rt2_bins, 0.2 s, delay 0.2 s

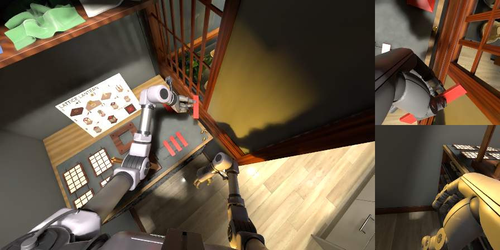R 176 -96 64, -50 -8 -86, -31 95 9, 50, tips 15 14 124, 23 79 126, 5 80 125, -11 41 66, -27 38 60. L 585 23 337, 21 -93 -29, -16 -32 93, 0, tips 15 -37 123, 21 -52 125, 5 -53 125, -12 -43 56, -28 -40 51. Base. Camera 216 7 949, 36 5 -93, 13 -99 0

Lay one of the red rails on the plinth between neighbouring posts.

0 128 128 128 128 128 128 122 128 128 128 128 128 128 128 128 128 128 128 128 128 128 128 102 164 124 116 175 158 254 128 128 128 128 128 128 128 128 128 128 128 128 128 128 128 128 128 128
